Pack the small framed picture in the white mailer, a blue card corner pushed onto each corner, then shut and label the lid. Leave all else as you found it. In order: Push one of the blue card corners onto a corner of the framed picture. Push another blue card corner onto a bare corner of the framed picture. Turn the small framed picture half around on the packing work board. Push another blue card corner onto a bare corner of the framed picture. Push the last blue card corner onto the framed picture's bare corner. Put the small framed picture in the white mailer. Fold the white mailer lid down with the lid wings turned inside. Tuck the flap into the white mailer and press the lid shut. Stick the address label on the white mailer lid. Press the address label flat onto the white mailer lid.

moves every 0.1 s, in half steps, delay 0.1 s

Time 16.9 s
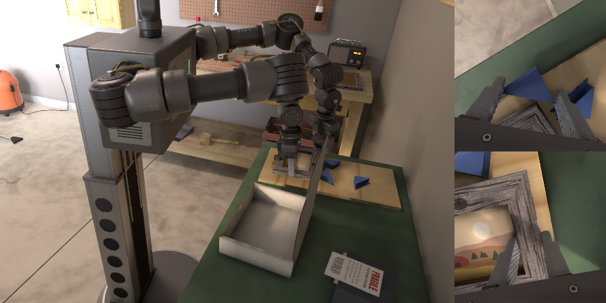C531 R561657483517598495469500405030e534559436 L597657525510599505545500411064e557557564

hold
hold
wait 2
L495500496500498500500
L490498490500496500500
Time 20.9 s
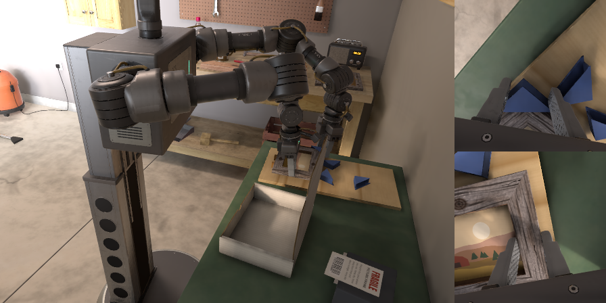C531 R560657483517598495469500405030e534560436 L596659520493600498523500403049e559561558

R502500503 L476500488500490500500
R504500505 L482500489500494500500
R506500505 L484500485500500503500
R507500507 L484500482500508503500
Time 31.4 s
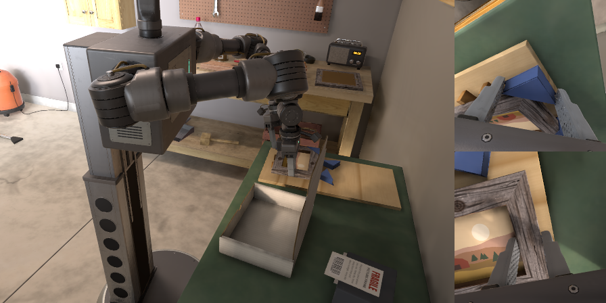C531 R560657483516598493469499405030e533559437 L560658532520591465586500550065e532583614

L503500488
hold
hold
hold
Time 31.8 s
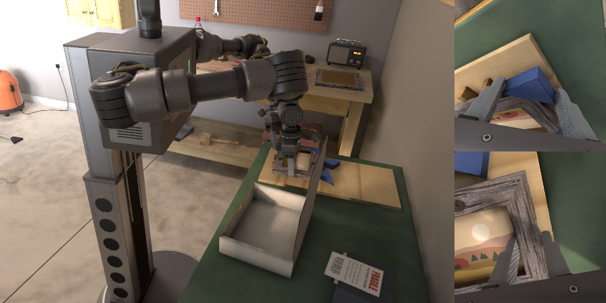C531 R560657483516599494469499405030e533559437 L560658529520591464587501550065e532583613

hold
L499500498500500500521
hold
hold
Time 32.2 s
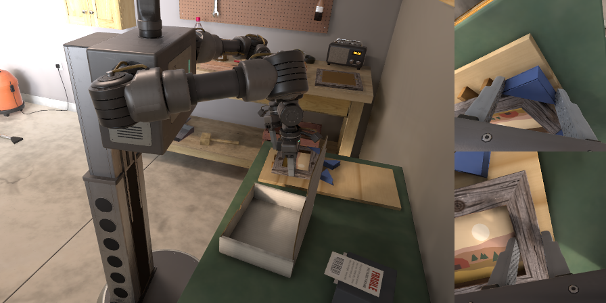C531 R560657483516599494469499405030e533559437 L560658529520591464587501550071e532583613

hold
L498498501501498502500
L489500508517486513500
R499498498 L479502515533474525488
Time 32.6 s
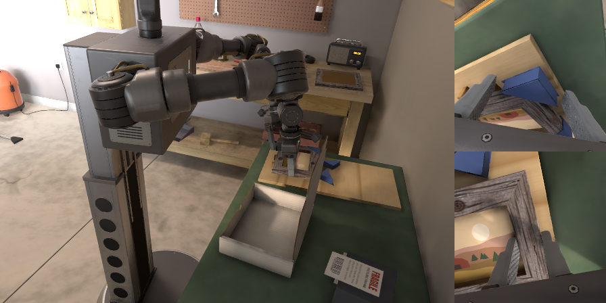C531 R560657483516598494469499405030e534559437 L560658530520592465585501552086e532583613

L476500518540470528500e574450412
L480498517539474526464e565442413
L488496514526484516500e541456441
hold
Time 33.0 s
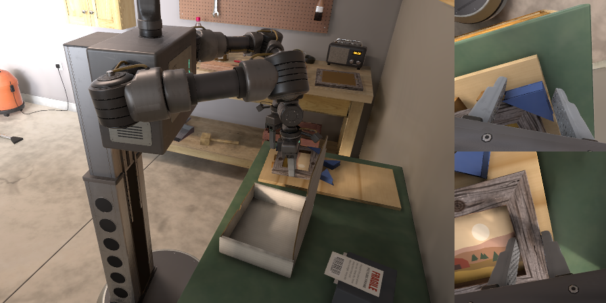C531 R560657483516599494469500405030e534559436 L556658533506600493574501567053e545575598

hold
R500498503 L500500500
L503500488500504500500e509488486
R500500500 L510500476500508500500e514478475
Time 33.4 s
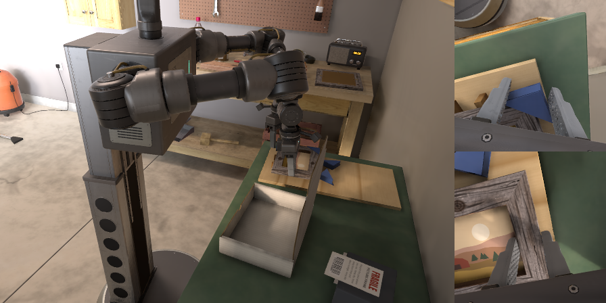C531 R560657483516598494469499405030e533559436 L555658534505600495573500568049e547572594

L512498472500510500500e515478469
R498498504 L510498476500512500500e513484473
R499498506 L507500483e510484480
R499498508 L504500482e509490481
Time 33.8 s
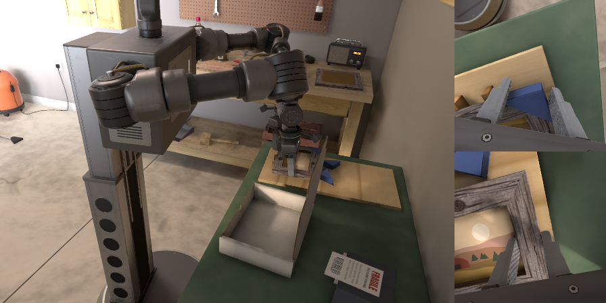C531 R560657483516598494468499405030e534559437 L558658529504600495578500562050e550568589

R498500514 L504498478497496500500e508494480
L501498474497492500500
R499500516 L501496477497494500500
R499500518 L500496480
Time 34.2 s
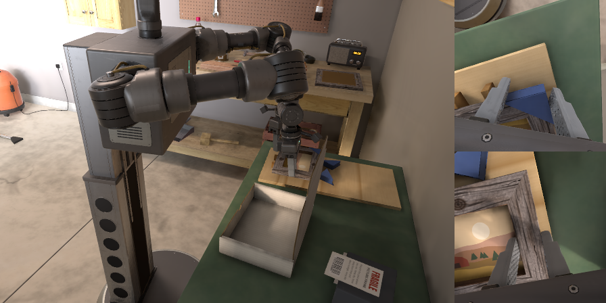C531 R560657482516599493467499406030e534559437 L558659528504600497574499567052e552567586

hold
hold
R498500514 L501496487
R497500510 L500496493493504500506
L496496498494504499500
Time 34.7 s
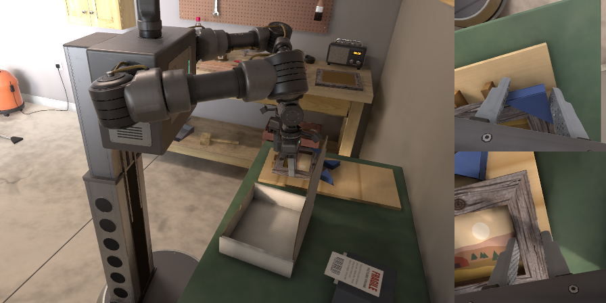C531 R561657482516598493467499405030e534559436 L558659528504600497574498568051e552567585

R497500507503496500516 L494498502
L495498504
hold
hold
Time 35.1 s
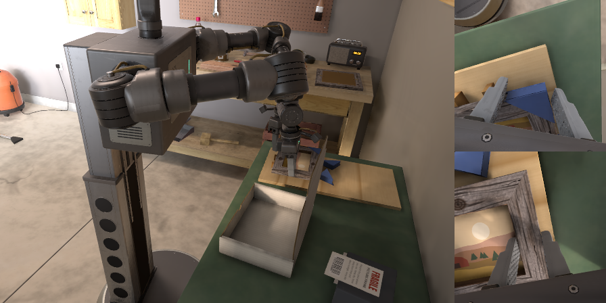C531 R560657483516599494469500405030e534559436 L557658528505600495575500567057e551567587

hold
hold
R499498498
R499490498 L500492500
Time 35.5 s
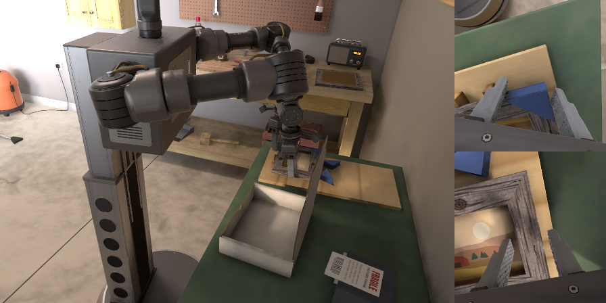C531 R560657483516599495469500405046e534559436 L557658528505600495575500566057e551567588

R499478498 L500478500500502500489
R498456497 L502458499500504500500e497462500
R496436491 L504440495500512500500e496434491
R486416478 L510418480503536500500e499424481
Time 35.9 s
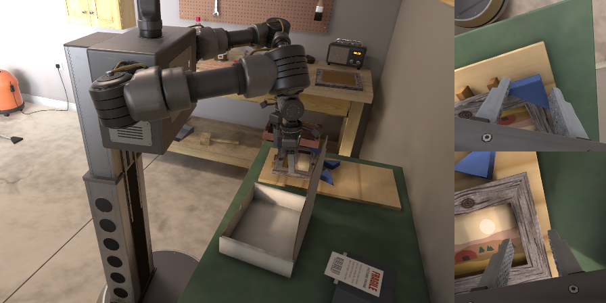C531 R560650483516599495469500405046e533555435 L558652528505600495576500565046e550563588

R478402466 L516402468506560501500e498412467
R476398460 L521400460506572501500e494402455
R475408459e471410460 L519410461506572501500e492412451
R475428462e471422464 L513434463506564501500
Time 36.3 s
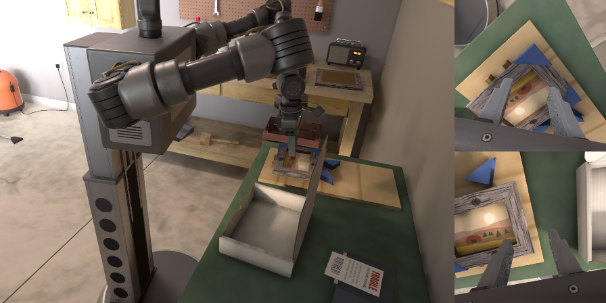C531 R556630476516599495469501405046e531541426 L561632522502600496597499526046e549544582

R476452463e480450462 L506462468504556502500
R475486462 L498496470504548502500
R477518458 L489528468503538500500
R475554456 L479562468503526500500
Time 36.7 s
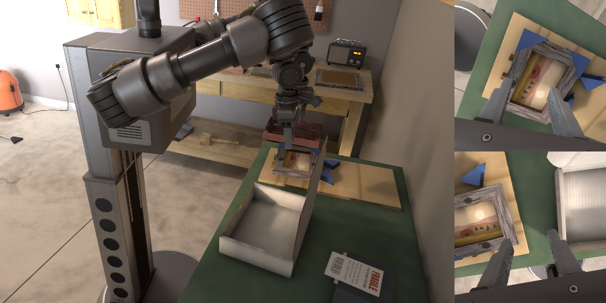C531 R550623468517598495469500405046e526529418 L562627515500600499599499487046e550536573

R474578457 L470584470501518502500
R476584463 L470588475500514500500
R479576468 L472578478499510498500
R484554477 L479556485500506500500
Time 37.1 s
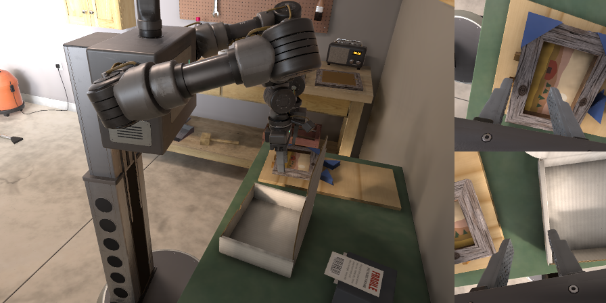C531 R545638459516599495469500405046e530538411 L556644509500600500596500474046e555546564

R489534485 L487534492500504500500
R495516494 L492516496
hold
hold
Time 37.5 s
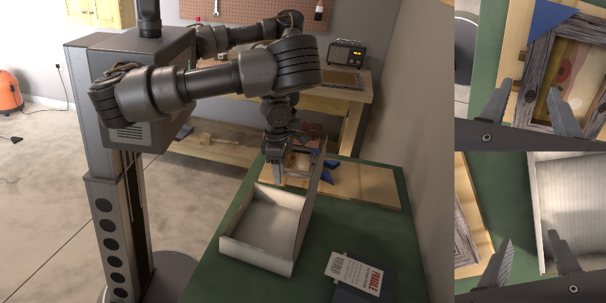C531 R543645457516599495469500405046e532545408 L553650507500600500596500471046e557553561

hold
hold
L500510497
L502520496e503506493
L502528496500498500500e504514492
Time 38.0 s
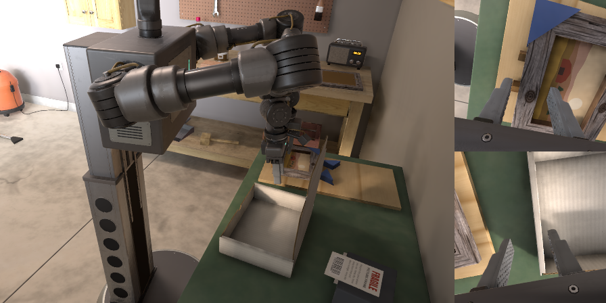C531 R543645457516599495469500405046e532545408 L554651507500600500596500471046e557553560

L503528498
L500522500
L500514500
hold
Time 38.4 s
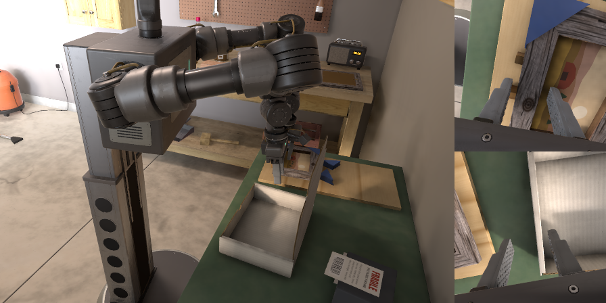C531 R544645457516599495469500405046e532545408 L554657506500600500596500472046e558557559

L499500498
R499500498 L499498498500500500460
L500500500500500500460
L500500500500500500460
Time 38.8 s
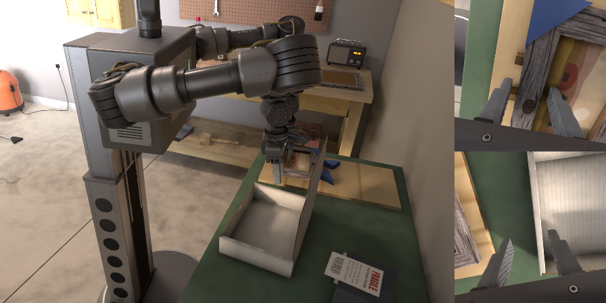C531 R543645457516599495469500405046e532545408 L554657506500600500596500472046e558558559

L500500500500500500469
hold
hold
L500492500
L500484503500504500500
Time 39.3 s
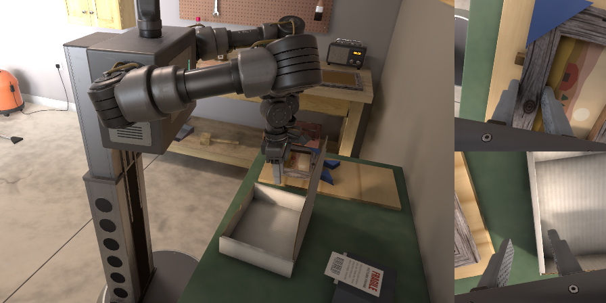C531 R543645456516599495469500405046e532545408 L554657506500600500596500472030e558558559

L505482514500528500500
L512486526500556500500
L520490535499578498500
L528492539499590498500e490480534
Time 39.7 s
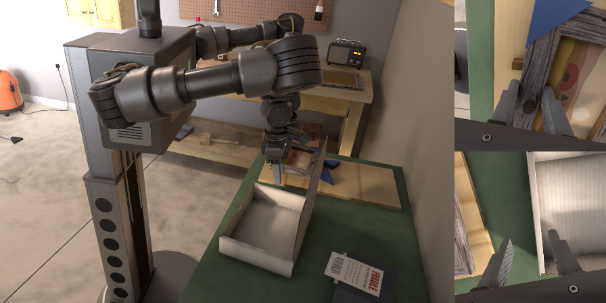C531 R543645456516599495469500405046e532545408 L555655509499600500588501453030e557555562

L533496535500592497500e492480526
L536498526500592497500e494486512
L542498517499594498500e495488511
L544498510500596500500e497486500
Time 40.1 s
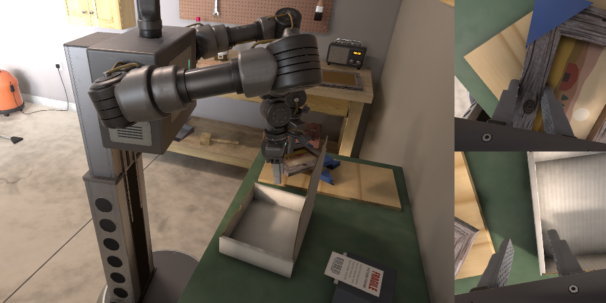C531 R543645457516599495469500405046e532545408 L562654516500600500540500408030e556552567

L547498503499596498500e499488486
L545498494499594498500e502500486
L541498485499596498500e505510484
L538498477499596498500
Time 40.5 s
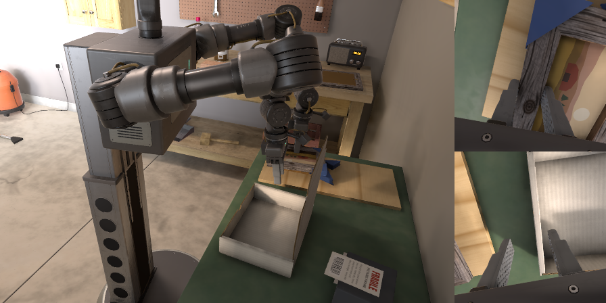C531 R543645457516599495469500405046e531545408 L572654517500600500470500404030e556550565

L535498470499596498500
L529498464500596500500e507504458
L521496458500596500500e505504456
L511498455498594501500e506514464
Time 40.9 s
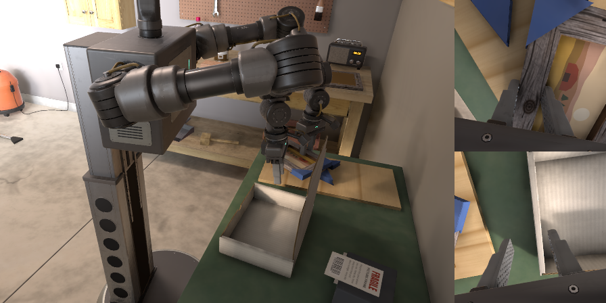C531 R543645457516599495469500405046e532545408 L579654511500600501415501447030e557551558

L503500453498596501500
L495504456498590501500
L494506468498566501500
L494510482498536501500
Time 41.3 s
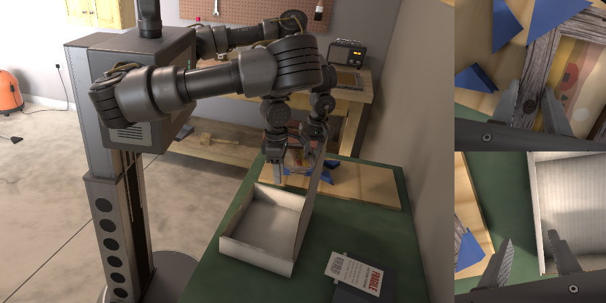C531 R544645457516599495469500405046e532545408 L580654501500600500401500514030e558552549

L497512492500514500500
L500512500500504500517
L501508502
hold
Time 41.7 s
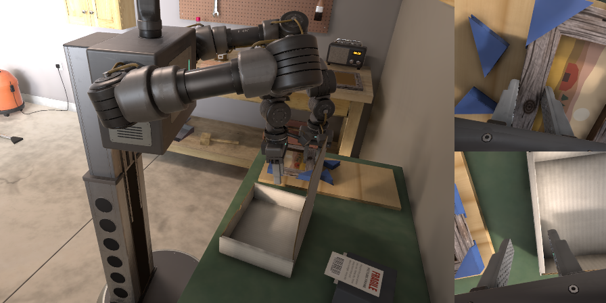C531 R543645457516599495469500405046e532545408 L580657499500600500405501531030e558553546

L497500500
hold
hold
hold
